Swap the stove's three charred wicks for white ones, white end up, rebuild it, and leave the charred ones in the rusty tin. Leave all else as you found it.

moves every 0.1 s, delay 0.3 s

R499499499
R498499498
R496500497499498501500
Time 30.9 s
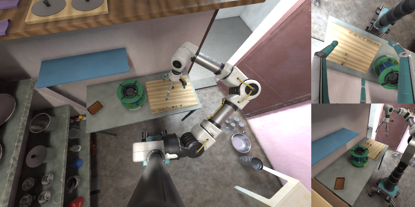C569 R529674344500600500400500490175t500404700i583548700m417548700e609617311

R491503494498496503500
R485506490497493505500e503503499
R479508486496490508500e503502498
R474509482495488510500e503502498
R468510477494485513500e503504499
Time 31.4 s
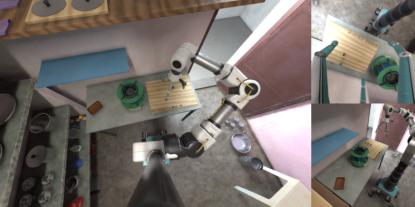C569 R526675343497600498401497486175t500404700i583548700m417548700e609618311

R463511474492484516500e503505500
R458510470492482519500e504506500
R454508467491483522500e504507500
R451505465491483525500e505508500
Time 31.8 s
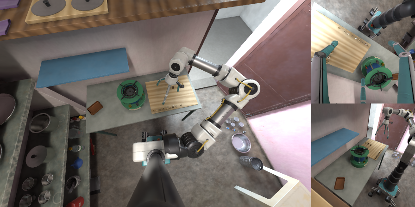C569 R515679335484598489406481470175t500404700i583548700m417548700e609618311

R448501466491485528500e505509500
R447497468492487530500e506510500
R447493472494491532500e505509499
R448490479495496532500e506509499
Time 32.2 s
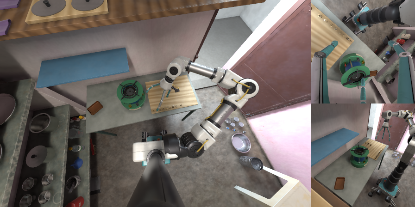C569 R497681322461588472424453456175t500404700i583548700m417548700e609619312

R450490488497501532500e507509498
R453492500498507530500e507511499
R459494514499514526500e507511498
R466495530497523521500e508511497
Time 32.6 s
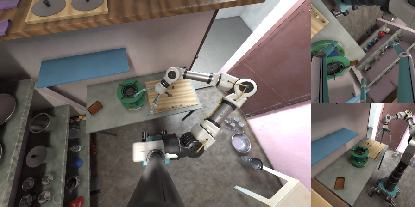C569 R477677314434566463451425455175t500404700i583548700m417548700e609621313

R474494546493532515500e510510495
R485492563485541510500e512509493
R498491576477548507500e513507490
R513493583470552505500
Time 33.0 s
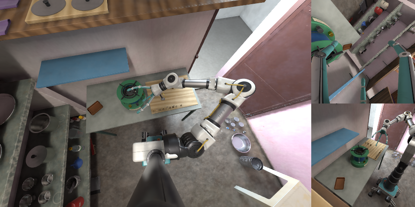C569 R463673323413544479464412468175t500404700i583548700m417548700e610623313

R525500580469552502500
R532505570472547499500e511501490
R532506554480539495500e503494493
R528506537488529489500e499487495
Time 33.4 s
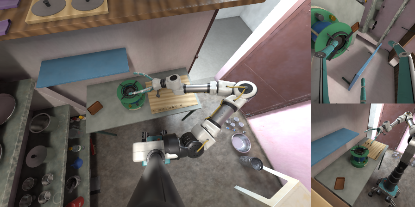C569 R465671354410538519465408519175t500404700i583548700m417548700e613624310

R523504522495519484500e493481497
R519504509497511480500e490476497
R518506498498506477500e488474497
R519508489497503476500e488474496
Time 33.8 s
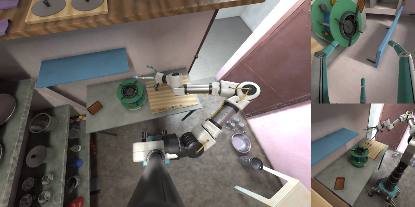C569 R476675372427553543469418548175t500404700i583548700m417548700e613620309

R520510481496501476500e489475495
R522511475494499476500e489476494
R522511470493496476500e490478494
R522510467492495477500
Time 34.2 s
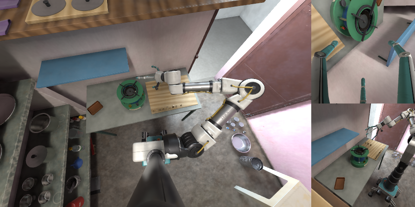C569 R485679370446572545451430552175t500404700i583548700m417548700e608611308

R521509465491494479500
R521508464491493480500
R520506464491493482500
R519504465491493484500
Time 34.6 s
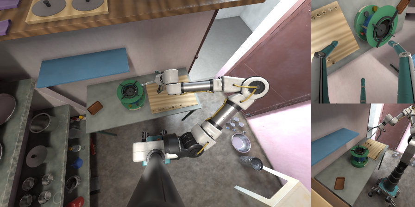C569 R495684359466587536432451554175t500404700i583548700m417548700e604603306

R517503468491493486500e494488494
R514501472492493488500
R512500476494495490500
R509499480495496492500
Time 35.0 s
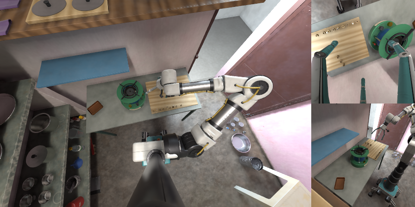C569 R503687346482595524419472551175t500404700i583548700m417548700e602598304

R506499485496497494500
R503499491
R501499495499499498500
R500499498
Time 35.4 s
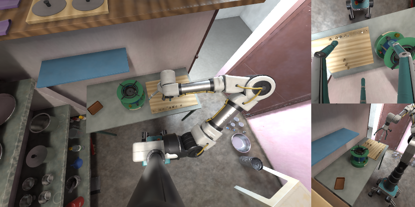C569 R508687339490598517414483548175t500404700i583548700m417548700e600596303

hold
hold
hold
hold
R498499498
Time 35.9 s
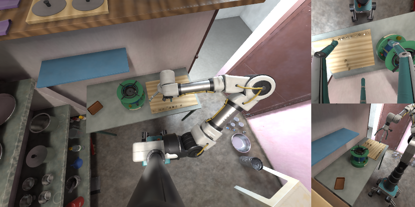C569 R509687338492598516413486547175t500404700i583548700m417548700e600595303

hold
hold
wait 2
B500503500
B498512500
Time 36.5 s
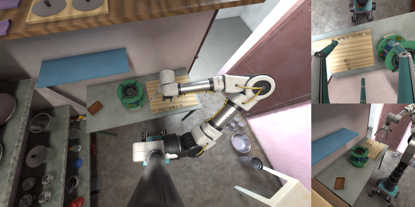C569 R508687338492598516413486547175t500404700i583548700m417548700e600595303

B496524500
R494498497 B494537500
B493548500
B491557500
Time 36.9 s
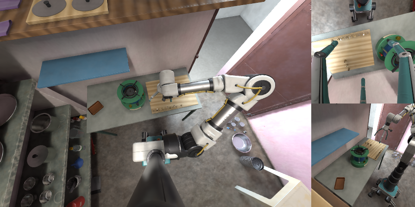C569 R506688337492598516413485547175t500404700i583548700m417548700e595595302

B490562499
B490563499
B490562500
B490558500
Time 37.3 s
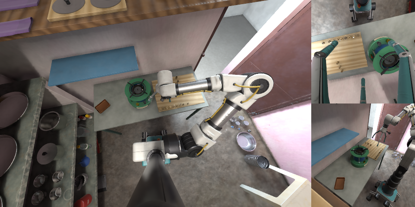C569 R505687337492598516413486547175t500404700i583548700m417548700e594594303

B491553500
B493545500
B495535500
B496522500
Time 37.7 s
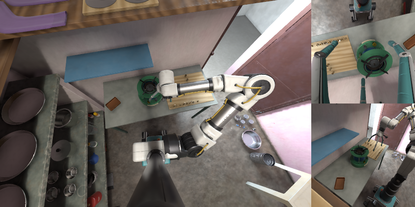C569 R509687338493598516413486547175t500404700i583548700m417548700e601595303

B498510500
hold
hold
hold
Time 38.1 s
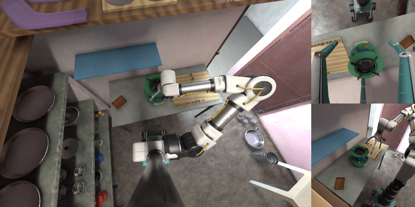C569 R511687338493598516413486547175t500404700i583548700m417548700e606596303

hold
hold
hold
hold
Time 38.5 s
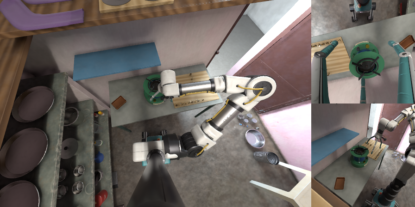C569 R509687338492598516413485547175t500404700i583548700m417548700e600596302

hold
hold
hold
R489504500501500497500t500505500i496498500m504498500
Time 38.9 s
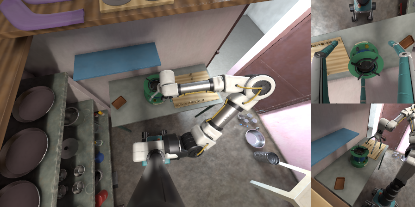C569 R508687338492598516413486547175t500404700i583548700m417548700e600595303

R477509501502500494500t500510500i491495500m509495500
R462516503503499491500t500512500i490494500m510494500
R451520504504499488500t500511500i490494500m510494500e425483528
R445524505504499487500t500511500i490494500m510494500e411486528
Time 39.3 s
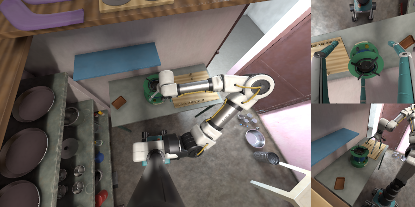C569 R505689338495598517413488547169t500409700i579545700m421545700e594593306

R441526505505499486500t500511500i490495500m510495500
R442528506505499486500t500511500i490495500m510495500
R444530506505499485500t500511500i490494500m510494500
R449534508505499485500t500511500i491494500m509494500e407519511
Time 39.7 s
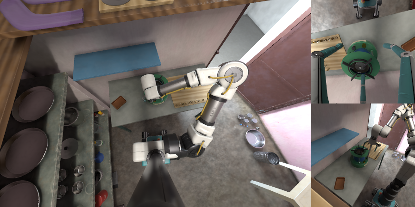C569 R489697340510597521411500546138t500425700i565538700m435538700e564588315

R454539509505499485500t500511500i491494500m510494500e412526507
R466543512505499487500t500511500i490494500m510494500e425531505
R478545514505499488500t500511500i490494500m510494500e445541512
R493546516504499490500t500512500i490494500m510494500e468548520
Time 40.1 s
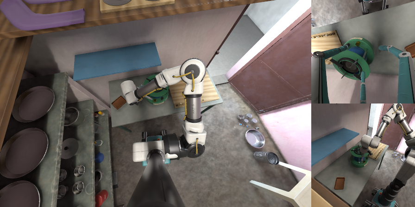C569 R473709343528592526412514546110t500439700i553531700m447531700e530594319

R505547516503499492500t500512500i490494500m510494500e488556528
R513546517503500493500t500512500i490494500m510494500e502560531
R517544515503500494500t500512500i489494500m510494500e505554526
R515537513502499495500t500512500i489494500m511494500e506546520
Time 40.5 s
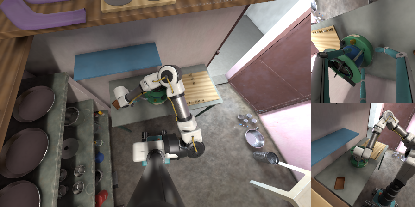C569 R470725349541586531414524546080t500454700i541523700m459523700e516610325

R512528509502499496500t500513500i489494500m511494500e506536514
R507516505t500502500i498499500m502499500e506523509
Rt500513497i485491496m515491496e504513505
Rt500503500i497499500m503499500
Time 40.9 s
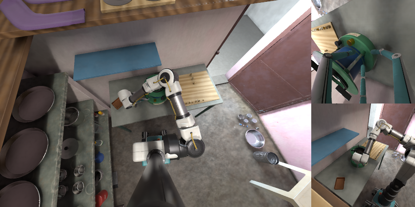C569 R475739354546582533416529546049t500470700i528516700m473516700e518627333

Rt500503500i497498500m504498500
Rt500511497i486492496m514492496
Rt500499500i500500501m499500500
Ri503502501
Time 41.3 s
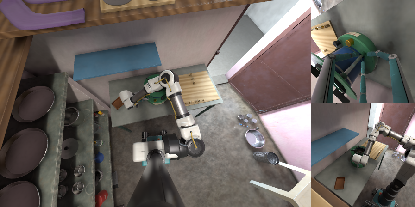C569 R476740355547582534416529546032t500477699i520511699m481511699e518630334

hold
Rm497502501
hold
hold
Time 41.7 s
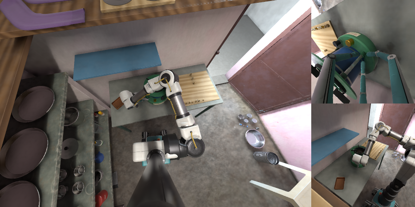C569 R476740355547582534416529546034t500476699i520512699m480512699e518630334

R501505504500498500500
R504510508500496500500
R509512512500496500500
R512510511
R514506508
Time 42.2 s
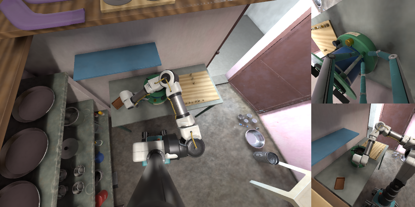C569 R476741356546582534416529545036t500476699i521512699m479512699e519630334

R515504503
R514501498
R512500494e508495501
R508499494
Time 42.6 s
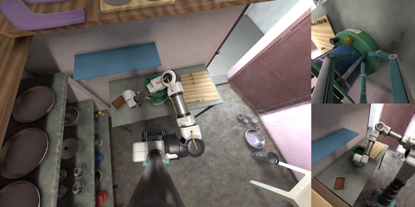C569 R481745360545582535414529543036t500476699i521512699m479512699e523632336

R503499494
R500499489
R499499482
R498499475
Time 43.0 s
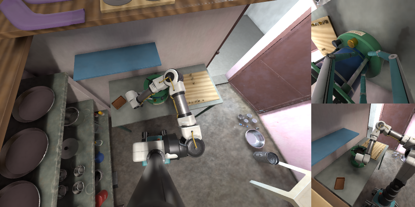C569 R484745359545582536414529543036t500476699i521512699m479512699e525631336

R497499473
R496499471m508496498
R495499470m517493496
R495498475m526488495
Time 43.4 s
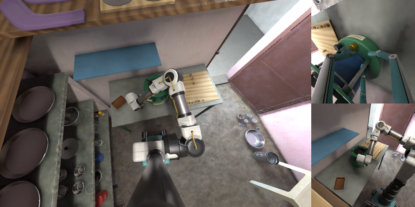C569 R484745352545582536414529543046t500476699i521512699m465518702e524630336

R495497484m532486493
R496497496m537484492
R497497504m541482490
R494498508m541482489e497500499
